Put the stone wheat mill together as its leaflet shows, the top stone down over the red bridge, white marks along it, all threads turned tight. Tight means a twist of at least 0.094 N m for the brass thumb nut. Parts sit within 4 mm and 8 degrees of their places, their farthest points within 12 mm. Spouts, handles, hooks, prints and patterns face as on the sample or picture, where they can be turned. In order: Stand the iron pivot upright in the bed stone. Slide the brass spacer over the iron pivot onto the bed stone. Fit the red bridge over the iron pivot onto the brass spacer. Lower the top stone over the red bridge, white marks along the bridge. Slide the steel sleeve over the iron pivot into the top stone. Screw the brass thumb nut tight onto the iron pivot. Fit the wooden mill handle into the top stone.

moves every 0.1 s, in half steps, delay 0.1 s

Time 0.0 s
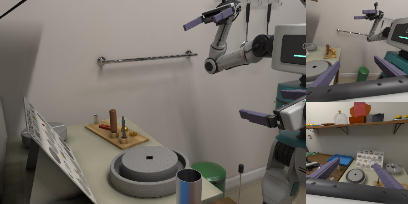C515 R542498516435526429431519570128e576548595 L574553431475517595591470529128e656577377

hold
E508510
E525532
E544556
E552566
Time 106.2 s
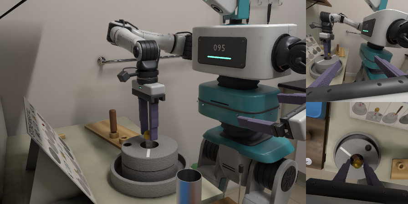C515 R494583449500600500450500587049e465504518 L568553418464517591586470540128e650568397

hold
R500500500500500500496
hold
R500500500500500500496
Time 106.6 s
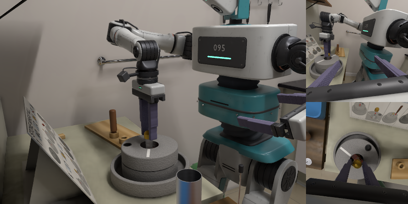C515 R494583449500600500450500587041e465504518 L568553418464517591586470540128e650568397

hold
R500500500500500500496
hold
R500500500500500500496
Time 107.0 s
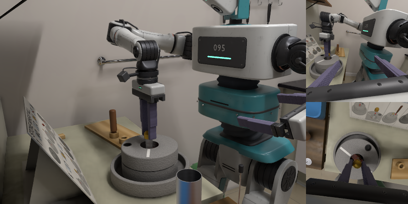C515 R494583449500600500450500587033e465504518 L568553418464517591586470540128e650568397

hold
R500500500500506500496
R500500500500546500500
R500500500500588500500e504484499
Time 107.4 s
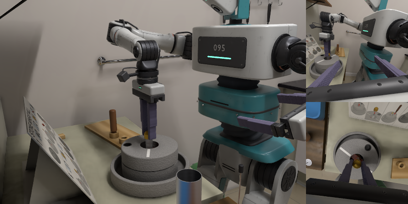C515 R494583449500600500463500593031e466504518 L568553418464517591586470540128e650568397

R500500498500606500500
R500500498500612500506
R502500498500612500500
R502500498500606500500
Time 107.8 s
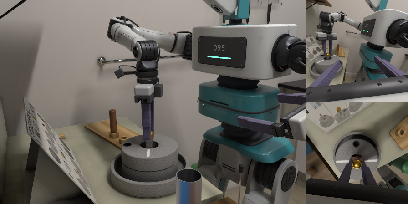C515 R494583449500600500540500592033e467500517 L568553418464517591586470540128e650568397

R500500500500568500500
R498500500500526500500
hold
hold
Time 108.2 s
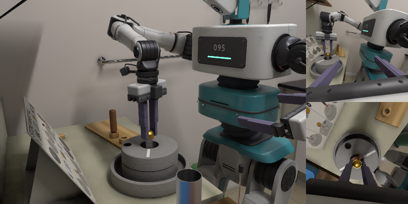C515 R494583449500600500565500576031e467500517 L568553418464517591586470540128e650568397

hold
hold
R500500500500502500518
hold
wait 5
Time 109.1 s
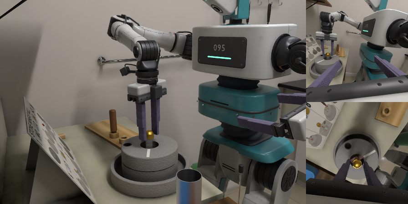C515 R494583449500600500565500576049e467500517 L568553418464517591586470540128e650568397

hold
R500500500500462500500
R500496500500430500500
R496480501500446500500e501490506
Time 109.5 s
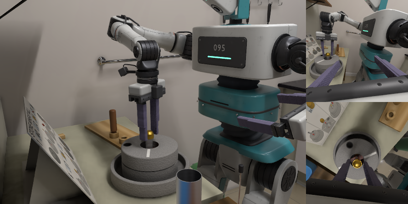C515 R494583449500600500544500590049e467501517 L568553418464517591586470540128e650568397

R489464506e501480515
R461464521502502509500
R433474538507510518500
R418488555510512520500
